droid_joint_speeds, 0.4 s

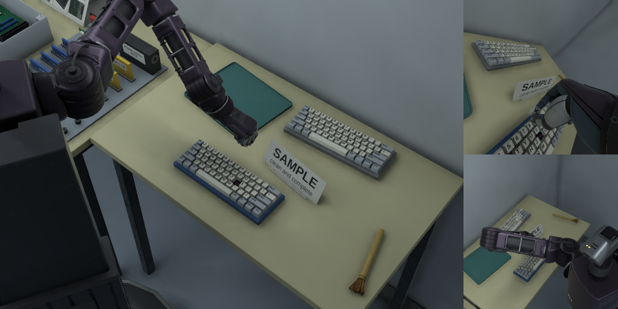R joints 99 33 131 122 -17 -24 -75, 104 -523 113, 1 0 -100, -62 -78 -1, 4, tips 13 28 104, 13 52 105, 5 37 55, -8 35 49, -18 34 45. Torso joints 743. Base. Camera -845 -168 1260, 61 -21 -76, -35 -94 -2

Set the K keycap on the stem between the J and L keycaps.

[-0.34, 0.26, 0.44, -0.11, 0.33, 0.22, 0.35, 1.00, 0.000, 0.000, 0.000, 0.000, 0.000, 0.000, 0.000, 0.000, 0.000, 0.000, 0.000, 0.000, 0.000, 0.000, 0.000, 0.000, 0.000, 0.000, 0.000]
